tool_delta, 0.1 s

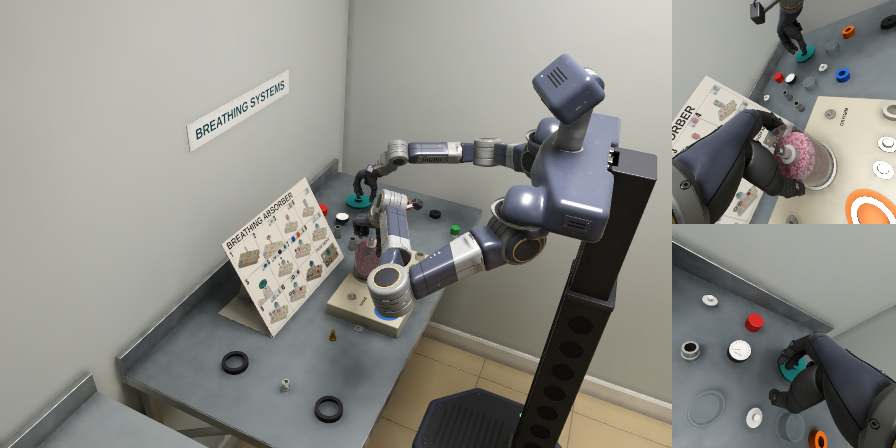R 135 1000 1671, 0 100 0, -69 0 73, 39, tips 15 20 125, 24 74 125, 6 74 126, -10 40 66, -22 39 60. L 132 948 1311, -1 100 0, 41 1 -91, 85, tips 15 3 124, 24 -97 125, 6 -97 125, -10 -43 56, -22 -41 51. Base. Camera 1928, 2 56 83, 100 -3 0

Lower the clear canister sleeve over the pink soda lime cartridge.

R500500500500500500501t500500500i500499500m500500500r500500500l500500500 L500501506500500500485t502462498i499519501m499517499r500500500l500500500 B500500500
